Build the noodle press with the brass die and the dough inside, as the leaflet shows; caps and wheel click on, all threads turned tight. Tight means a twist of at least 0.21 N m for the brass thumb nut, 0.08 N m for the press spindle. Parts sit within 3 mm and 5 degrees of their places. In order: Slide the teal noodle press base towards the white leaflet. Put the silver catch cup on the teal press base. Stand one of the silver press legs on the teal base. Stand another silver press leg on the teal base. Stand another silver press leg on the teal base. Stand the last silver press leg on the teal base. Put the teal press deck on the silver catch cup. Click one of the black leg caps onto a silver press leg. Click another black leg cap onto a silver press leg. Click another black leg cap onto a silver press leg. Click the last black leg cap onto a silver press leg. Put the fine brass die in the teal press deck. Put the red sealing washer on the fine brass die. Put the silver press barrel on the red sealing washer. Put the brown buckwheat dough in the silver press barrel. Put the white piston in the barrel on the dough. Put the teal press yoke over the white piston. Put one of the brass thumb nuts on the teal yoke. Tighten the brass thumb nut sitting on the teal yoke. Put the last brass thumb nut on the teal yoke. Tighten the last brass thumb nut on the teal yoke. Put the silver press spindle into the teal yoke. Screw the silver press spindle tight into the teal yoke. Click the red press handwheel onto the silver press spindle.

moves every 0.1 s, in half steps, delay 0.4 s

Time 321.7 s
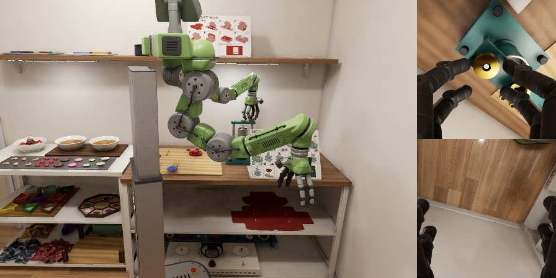C517 R584625492500600500468500595126t518426647i518574647m482574647r482426647e515589515 L574610723499600501428500431036t518526646i518474646m482474646r482526646e520563670

Lt500498500i500502500m500502500r500498500
L498498498500502500500t500493500i500507500m500508500r500492500
Lt500489500i500511500m500511500r500489500
L500498498500510500500t500495500i500505500m500504500r500496500
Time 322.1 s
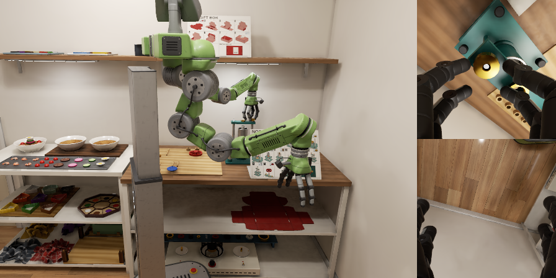C517 R584625492500600500468500595126t518426647i518574647m482574647r482426647e515589515 L574610723499600501430500429036t518526646i518474646m482474646r482526646e520563670

L502498502500548500500t500494498i500509497m500508497r500492497
L509500504500592500500t500485493i500522490m500519491r500481491
L515498505500616500500t500477488i500534482m500530483r500470483
L516498501500620500500t500478489i500533483m500524487r500476487
L516496497500620500500t500475489i500534483m500519490r500481490
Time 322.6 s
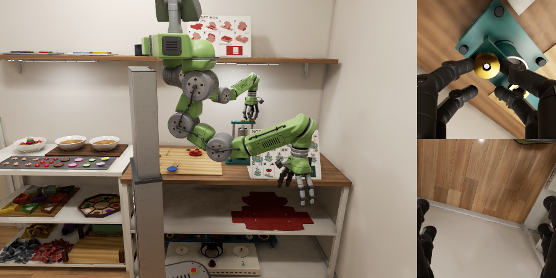C517 R584625492500600500468500595126t518426647i518574647m482574647r482426647e515589515 L574610723499600501425500434025t518520647i518479647m482482646r482518646e520562670

L515496493500620500500t500476489
L514496489500620500500
L511496483500620500500
L508496482500620500500
